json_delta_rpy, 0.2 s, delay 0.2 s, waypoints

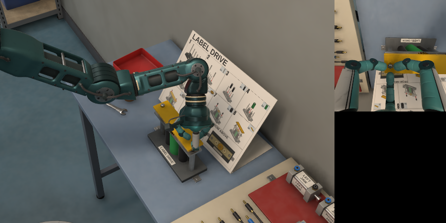R 537 -239 163, 0 0 -100, 53 85 0, 18, tips 0 -18 136, 15 9 136, -15 9 136. Base. Camera -37 -922 1263, 39 56 -74, 82 -57 1

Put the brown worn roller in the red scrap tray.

{"arm": {"position": {"x": 1.2, "y": 24.4, "z": 13.0}, "rotation": {"roll": -0.3, "pitch": -0.3, "yaw": 0.5}, "grip": 0.24, "thumb": {"thumb_x": 0.0, "thumb_y": -10.8, "thumb_z": 1.0}, "index": {"index_x": 9.7, "index_y": 5.6, "index_z": 0.0}, "middle": {"middle_x": -9.7, "middle_y": 5.6, "middle_z": 0.0}}, "base": {"forward": 0.2, "left": 0.0, "turn_left": 0.0}}
